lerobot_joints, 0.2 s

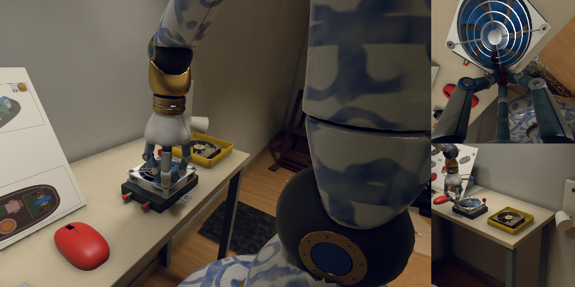R joints 13 6 -19 130 3 44 150, 333 -169 75, 0 0 -100, -100 8 0, 14, tips 0 -15 146, 12 8 146, -13 7 146. Torso joints 423. Base. Camera 132 204 342, 25 -89 -38, -94 -31 11
{"j1.pos": 13.1, "j2.pos": 6.1, "j3.pos": -19.4, "j4.pos": 130.4, "j5.pos": 2.6, "j6.pos": 43.9, "j7.pos": 150.1, "grip.pos": 10, "thumb_x.pos": 0.0, "thumb_y.pos": -15.3, "thumb_z.pos": 146.0, "index_x.pos": 12.1, "index_y.pos": 7.9, "index_z.pos": 145.7, "middle_x.pos": -13.2, "middle_y.pos": 7.0, "middle_z.pos": 146.2, "t1.pos": 423.0, "forward.pos": 0.0, "left.pos": 0.0, "turn_left.pos": 0.0}

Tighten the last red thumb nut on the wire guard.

{"j1.pos": 12.3, "j2.pos": 6.0, "j3.pos": -20.1, "j4.pos": 130.3, "j5.pos": 2.6, "j6.pos": 44.1, "j7.pos": 161.8, "grip.pos": 0, "thumb_x.pos": 0.0, "thumb_y.pos": -14.8, "thumb_z.pos": 145.5, "index_x.pos": 11.2, "index_y.pos": 7.0, "index_z.pos": 145.2, "middle_x.pos": -11.7, "middle_y.pos": 6.5, "middle_z.pos": 145.7, "t1.pos": 423.0, "forward.pos": 0.2, "left.pos": -0.2, "turn_left.pos": 0.0}
